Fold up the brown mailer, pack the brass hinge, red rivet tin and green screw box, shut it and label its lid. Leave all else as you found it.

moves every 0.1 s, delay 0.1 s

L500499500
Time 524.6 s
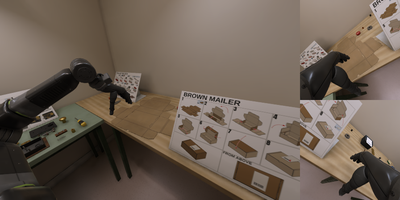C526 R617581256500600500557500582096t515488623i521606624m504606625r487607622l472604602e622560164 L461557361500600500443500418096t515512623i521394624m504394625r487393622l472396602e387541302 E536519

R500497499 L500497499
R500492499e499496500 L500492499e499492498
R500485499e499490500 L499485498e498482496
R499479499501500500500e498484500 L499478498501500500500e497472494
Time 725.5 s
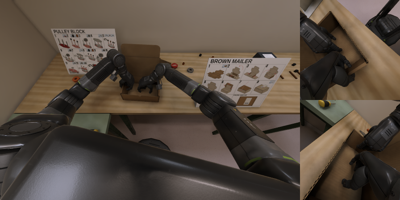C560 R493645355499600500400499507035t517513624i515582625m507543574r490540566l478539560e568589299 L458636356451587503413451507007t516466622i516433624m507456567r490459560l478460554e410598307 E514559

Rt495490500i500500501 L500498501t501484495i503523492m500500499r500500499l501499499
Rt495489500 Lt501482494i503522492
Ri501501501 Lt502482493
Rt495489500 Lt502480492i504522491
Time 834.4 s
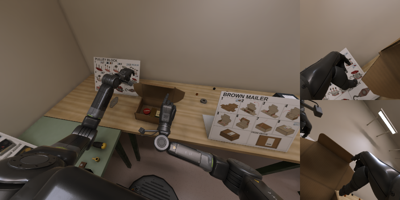C545 R524606352524537590509407536071t515487623i515604624m507543574r490540566l479539560e584614268 L468602413519582554474557422034t515487624i515420625m506457574r490460566l479461560e425612304 E518544

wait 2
R501499498
hold
Re496508492
Re490517482
Re485523475
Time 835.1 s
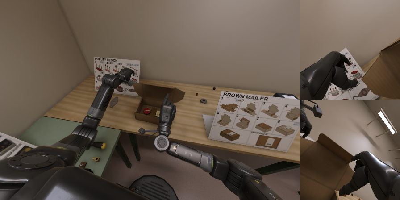C545 R525606352524537590509407536071t515487623i515604624m507543574r490540566l479539560e584614267 L468602413519582554474557422034t515487624i515420625m506457574r490460566l479461560e425612304 E518544

Re482523473
Re480522473
Re477520473
Re481514479
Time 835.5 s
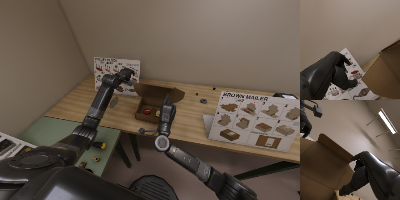C545 R524606352524538589509407537071t515487623i515604624m507543574r490540566l479539560e577624257 L468602413519582554474557422034t515487624i515420625m506457574r490460566l479461560e425612304 E518544

hold
hold
hold
hold
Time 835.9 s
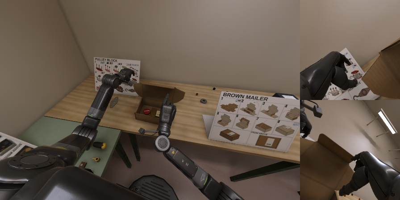C545 R524606352524538590509407536071t515487623i515604624m507543574r490540566l479539560e572627251 L468602413519582554474557422034t515487624i515420625m506457574r490460566l479461560e425612305 E518544

R526487505494500501500t500505501i500499500 L499499497
R551474511489499503500t500513502i500493501 L498498496
R566465513486498504500t500517502i500489501e545483508 L499498496500499501500
R566466514486498504500t500514501i500492500e548476513
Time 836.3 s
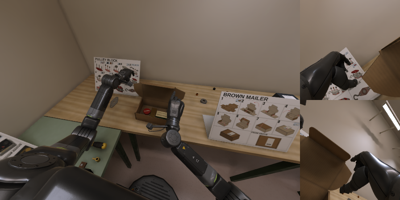C545 R537601355522547586511412545059t515496624i515596626m507543574r490540566l479539560e578626251 L468602412519582554474557422034t515487624i515420625m506457574r490460566l479461560e425613304 E518544

R564469517485498503500t500511500e547469517
R561475523483498504500t500510500i500493499e543464519
R550490535482498505500t500505500i500491500e531464524
R538507547481498505500t500504500i500491500
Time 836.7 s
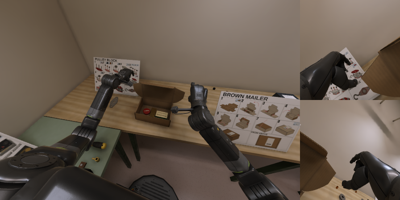C545 R562590363518565574514424564040t515511625i515587626m507543574r490540566l479539560e596614258 L467602412518582554474557422034t515487624i515420625m506457574r490460566l479461560e424613304 E518544

R518525554482498505500i500497500
R503533552485498504500t500502500i500498500
R496526534491499502500t501514498i501486498m500500498r500500498l500500498
R496512512t501500500i500498500m499500500r500500501l501500500
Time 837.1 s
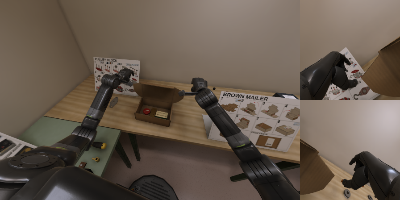C545 R568601383512581557516442580034t515513625i515581626m507543574r490540566l479539560e597603270 L467602412517582554474557422034t515487624i515420625m506457574r490460566l479461560e424613303 E518544

Rt500498500i499502500r500500501
R500500497500500501500i499507500m500500501r500500501l500500501
hold
Rt500499500i500501500
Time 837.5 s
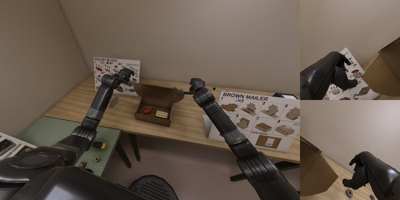C545 R568602385511582556516443580033t515514624i515580625m506543574r490540566l478539560e595603272 L467602412518582554474557422034t515487624i515420625m506457574r490460566l479461560e424613304 E518544

hold
R498500499 L502499499
R490499501 L510498496
R482499503 L518498493
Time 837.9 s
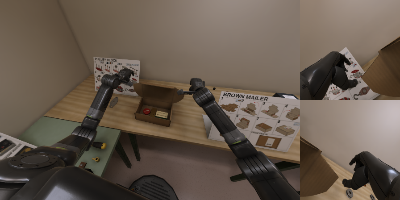C545 R567602385511582556516443580033t515514624i515580625m506543574r490540566l478539560e595603272 L468603412518582554474557422034t515487624i515420625m506457574r490460566l479461560e424613303 E518544

R481499501 L518498490
R487500495 L511499489
R490499489e500502498 L505499485
R490499485 L504499481
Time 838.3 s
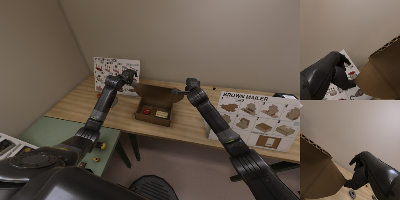C545 R561602385511582556516443580033t514514624i515580626m506543574r490540566l478539560e591604274 L473602408517582554474557422034t515487624i515420625m506457574r490460566l479461560e428615303 E518544

R487499482 L504499477
R483499480 L506499475t504500500
R478498481t506499500 L511499473
R474499483t508500501 L515499473500500499500t508499501
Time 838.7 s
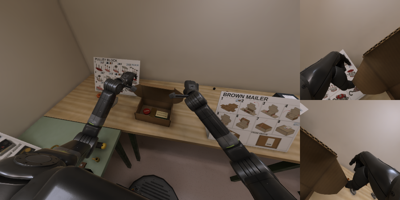C545 R556603378512582556516443580034t509513624i515580626m506543574r490540566l478539560e591606272 L474603400517582554473557422034t509487624i515420625m506457574r490460566l479461560e426618298 E518544

R473499488t508500501 L519499476t509499501
R474501493499499502500t507501500 L521500481499501499500t508499501
R481502500496490510500 L519502490492510493500
R489504505493481518500e517492498 L514504498484519488500
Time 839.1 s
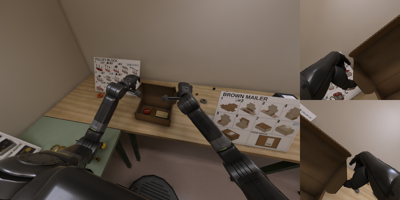C545 R546602374509583556515444581034t516513624i515580626m506543574r490540566l478539560e587609273 L481602392520582553473557422034t517487625i515420625m506457574r490460566l479461560e429621295 E518544

R496502505491477524500 L508502502479523484500
R497501502490477526500 L506501500478523483500e489480521
R497500500489479526500t501500500 L504499498478521483500t501499500
R497499499488481526500 L504499497477520484500
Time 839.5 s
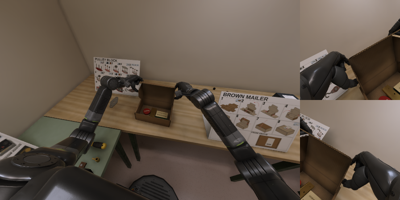C545 R542605375467585540504459591034t517513624i515580626m506543574r490540566l478539560e594605271 L485605391549585518459541419034t517487625i515420625m506457574r490460566l479461560e423614301 E518544

R497499499487482525500 L505499497477518485500
R497500500487484523500 L505500498478516487500t502500499
R498499499492490516500t501501501 L504499498485510492500
R498498498 Lt501500500
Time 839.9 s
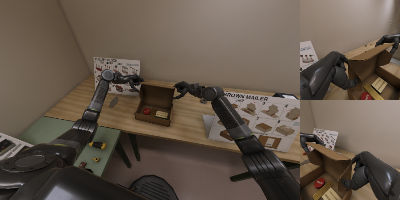C545 R539605375435574515493475596034t516513624i515580626m506543574r490540566l478539560e598599273 L487605389564574480446525420034t516487624i515420625m506457574r490460566l479461560e425607310 E518544

L501498497499500499500t501499500
hold
hold
R498502491502500501500 L498501491503500499500
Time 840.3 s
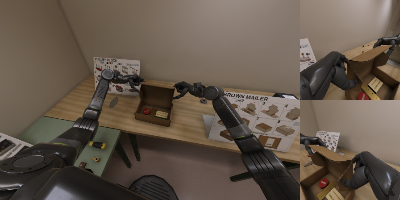C545 R539604375432572513492475597034t515513625i515580626m506543574r490540566l478539560e598599274 L487604389565572477445524420034t515487624i515420625m506457574r490460566l479461560e426606311 E518544

R496505482505499501500 L495504483505500497500
R495509476507499501500 L494509477506500496500
R494512476508499501500 L495511476506501495500
R495515479508499501500t502500499 L496515479507501495500t502499501
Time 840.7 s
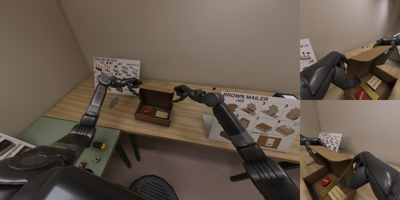C545 R537607368431571517491468594033t515514625i515581626m506543574r490540566l478539560e600603268 L485607382568571481446532422033t515486624i515420625m506457574r490460566l479461560e424611305 E518544

R496517482508499501500t502500499 L496517482507501495500
R497518484508499501500 L496518484506501496500
R497519486507499501500t501499500 L497518486505502496500t501500500
R497517487506499501500 L497516488505502496500
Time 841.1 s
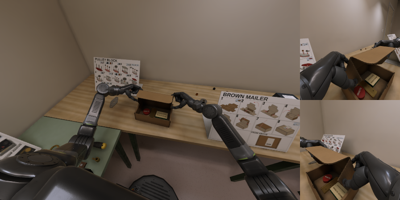C545 R536614362430567524491458590034t516514624i515581626m506543574r490540566l478539560e600610259 L483614376572568487447542426033t516486625i515418625m506457574r490460566l479461560e423618296 E518544

R498514489504498500500i500498500 L497514489t500501500i500502500
R500512489501496500500 L496512490501503500500
R501509490498495500500 L496509492499506501500i500503500
R501505493498496500500 L497505495t501499500i500502500
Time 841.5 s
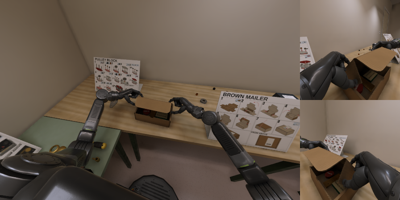C545 R535620358429566523487454588035t516513624i515582626m506543574r490540566l478539560e601614254 L482620372573566485445546431035t515487625i515418625m506457574r490460566l479461560e422621291 E518544

R501502497t500504500i501496500 L499501498t500494499i500506500m500500499r500500499l500500499
Rt499508499i501491499m500500498r500500498l501500498 Lt500492499i500508500m500500497r500500497l500500497
Rm500500497r500500497
Rt500506500m500500497r500500497l501500497 Lt500495499i500508499m500500497r500500497
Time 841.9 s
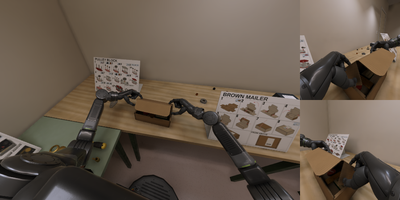C545 R535620357428566522485455588029t515518624i516580625m506544573r490540565l479539559e601613254 L481620372573566484443545431028t515482624i515421626m506457572r490460564l479460558e422621291 E518544

Rt500505500i500493500m500500497r500500497 Lt500495500i500508499m500500497r500500497l501500498
R500496498i500493500m500500497r500500497l500500498 Lm500500497l501499498
R502480498496503496500m500500497r500500497l500501498e506493506 Lt501498500i501505500m500500497r500499497l500499498
R503461497491508491500t501502500m500500497r500501498e509484514 Lt501499500i500503500r500499499
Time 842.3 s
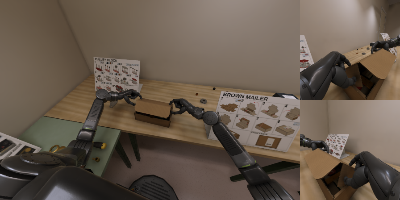C545 R536620357429567521485456588023t514522624i515576625m506544569r490540561l479539556e601613254 L481620372573566484443545431024t514479624i515424625m506457569r490460561l479460555e422620291 E518544

R500450498487512486500t500495501i499502500m500500505r500500504l500500503e506478526 L500499497t501500500i500502500m500499500
R493452498484515484500t500490501i499508500r500500505l500499504 Lt501501500i500501500m500500502r500500502l500501501
R484468499485514486500m500500506 L500499498500501500500m500500503l501501502
R487484500491509491500r500500502l500500502 Lr500500502
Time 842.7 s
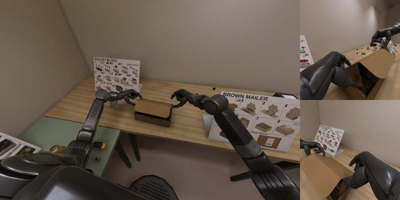C545 R535603356446582518494475597029t515516625i515578625m506543573r490540565l478539558e603606263 L481620372573566484443545431024t514479624i515423626m506456569r490459561l478460555e422621291 E518544

R494497499 Lt500501500m500500502r500500502l500500502
L501499498t500507501i500496500m500500504r500501503l500501502
Lm500500504l500500502
R499499499499501499500 Lt500506500i499496499l500500502
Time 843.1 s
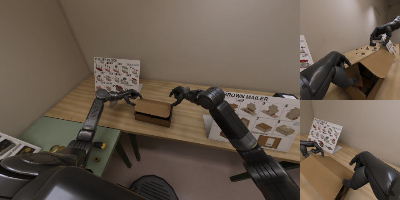C545 R532601356452586516497481598034t515513625i515580625m506543574r490540566l478539559e600602269 L481620371573566483443545432029t515483625i515421626m506457573r491460564l479461558e422620291 E518544

R489498500495505495500 Li500498500r499500502
R476496500491509491500 L501498498
R463496500487513487500
R457498500484515484500 L500499498i500502500
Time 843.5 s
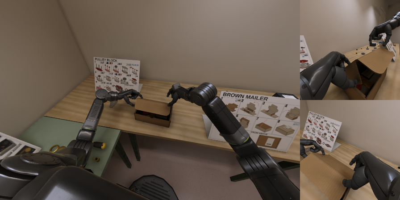C545 R526601356460591512504489599034t515513625i515580625m506543574r490540566l478539560e595600275 L481620371573566483443545432036t515487624i515417625m506456574r490460566l478461559e422620291 E518544

R455502500483515483500e446467544 Li500503500
R459506500485514484500e451462537 L500499498
R474515499490510489500e472472522 Li500504500
R490521498498505495500e494488507 L501497499500502502500i500505500
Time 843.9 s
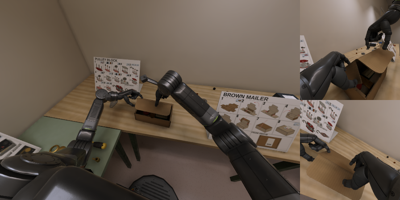C545 R510603356482598497524507597034t515513625i515580625m506543574r490540566l478539560e576588291 L481620371573566483443545432036t515487624i515416625m506456574r490460566l478461560e422620291 E518544

R500523496509501496500e509506495 L502491505499508511500
R501517494519500495500e512513491 L503485514499514520500i500506499
R500514496519500495500 L504487526499516523500
R500511499513499497500 L507495535499514521500i500499500
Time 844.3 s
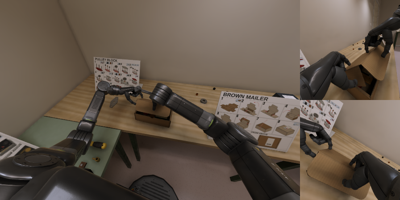C545 R509611356489599512527491596034t516513625i515580625m506543574r490540566l478539560e576587292 L481617375557578474427533440033t515487624i515422625m506456574r490460566l478461560e421614300 E518544

R501506501507499498500 L513509541499509513500
L518522541
L516535529
R501501498 L511540513
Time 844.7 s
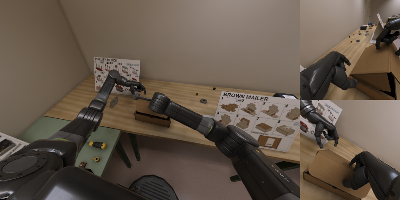C545 R509613356491598520526482595034t515513625i515580625m506543574r490540566l478539560e578590290 L486623390542584466417520448034t515487624i515420625m506456574r490460566l478461560e432598319 E518544

R501504500501500500500t499501499 L505537498
R501507502502500500500 L501527491
R502508505502500499500 L500515491
R503509506502500499500t500502500
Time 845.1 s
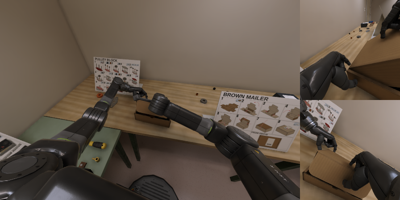C545 R509615357491597522526481595035t514511624i515580625m506543574r490540566l478539560e578590290 L487637390542585467417520448034t515487624i515420625m506456574r490460566l478461560e437599320 E518544

R504510507
R504510505t500504500 L501500499500500501500
R502511500505500499500
R500513494510500497500t500505501
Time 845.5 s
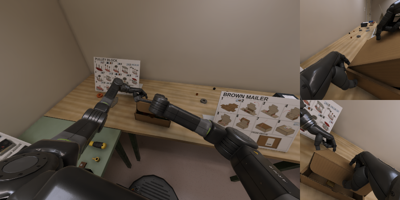C545 R510618359492597523526479594036t515511624i515580625m506543574r490540566l478539560e578591289 L487637390541585467417520448034t515487624i515420625m506456574r490460566l478461560e436600320 E518544

R499515490514500496500 L501499498
R499515490514500497500t501506501
R498511488505500499500e502508494 Lm500500501
R498506486494500502500e500501499
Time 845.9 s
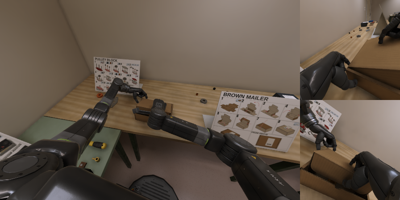C545 R509624357496592539525463590035t515512625i515581625m506544574r490540566l478539560e579597286 L487637390541585467417520448034t515487624i515420625m506456574r490460566l478461560e436600319 E518544

R498504487486500504500t501505500 Lm500500502
R498507488483500505500i501495500
R498509489483500505500i501492500 Lm499500500
R498510491486500504500t500498499i501491500 Lm500500499
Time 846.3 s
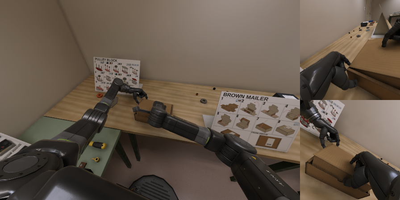C545 R508626352491597522526481595033t516517625i515586625m506544574r490540566l478539560e578597285 L487637390541585467417520448034t515487624i515420625m506457575r490460566l478461560e436600319 E518544

R499509494490500503500i501490500
R500509497493500502500t499497500
R501506499i500494500
hold
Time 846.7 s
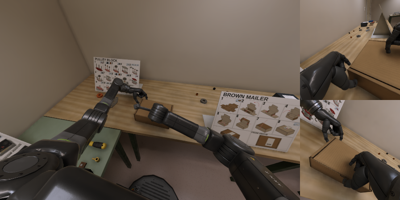C545 R508630350488599509527494596032t515514624i516579625m506543574r490540566l478539560e577598285 L487637390541585467417520448034t515487624i515420625m506457574r490460566l478461560e436600319 E518544

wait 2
Ri500497501
Ri500498501
L500498498
Ri500499500
hold
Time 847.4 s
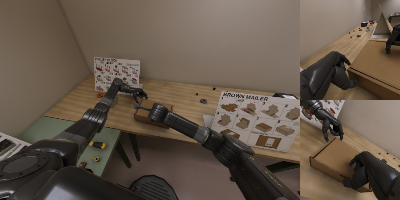C545 R507630350488599510526494596032t515514625i515578626m506543574r490540566l478539560e577598285 L487637390541585467417520448034t515487624i515420625m506457574r490460566l478461560e436600319 E518544

Ri500500499
hold
R501498498499499500500 L500496500
R503482497500494499500 L496482505
R506465495501488499500i500501500e516481507 L491466508
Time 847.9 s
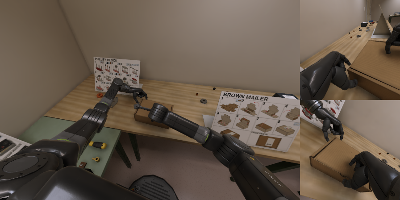C545 R507630349488599508525495597033t515514625i515579625m506543574r490540566l478539560e577598285 L487636390541585467417520448034t515487624i515420625m506457574r490460566l478461560e436600319 E518544

R509464493501480498500 L490453502501501501500
R510477491500473497500 L491450489503503502500
R511487489500469496500 L488453470506508503500
R511489489500468496500 L483463454508512505500
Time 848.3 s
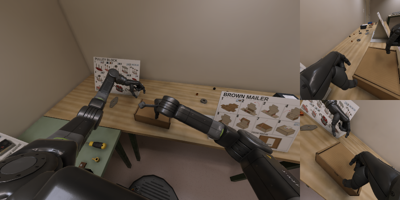C545 R511619346490599506495494600033t515514625i515580625m506543574r490540566l478539560e586591286 L483619389539587469415520450034t515487624i515420625m506457574r490460566l478461560e432596320 E518544

R511489489500468496500 L479470444510514507500
R511490490500469496500 L478474442510514507500
R512490489500469496500 L478482440510515507500
R513490489499469496500 L478491438510516507500
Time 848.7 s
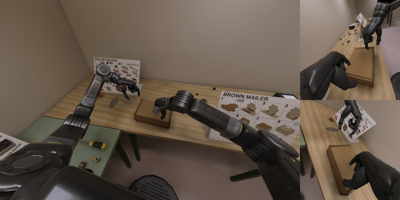C545 R516615342495600502448496585033t515514625i515580625m506543574r490540566l478539560e599584283 L473607365523594477405516472034t515487624i515420625m506457574r490460566l478461560e415602309 E518544

R516490485499468496500 L478502438511516507500
R521491478500470496500 L478511439511516507500
R532494466500478497500e534490476 L478520440510516507500
R542497455500487499500 L479526441510515507500
